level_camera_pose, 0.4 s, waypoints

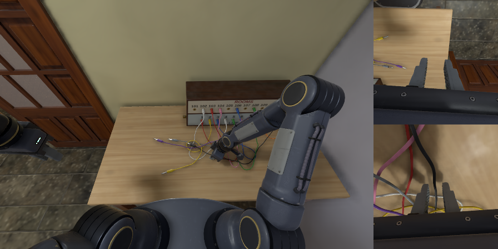R 142 744 368, -23 97 13, -47 0 -88, 22. L -384 390 190, 0 99 11, -100 0 4, 28. Base. Head 0 52. Camera 773, 0 79 61, 100 0 0
R535686342477597513453500412022 L404597297500599511400500504028 B500500500 E500500

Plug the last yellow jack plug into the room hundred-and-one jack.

R535686342477597513453500412002
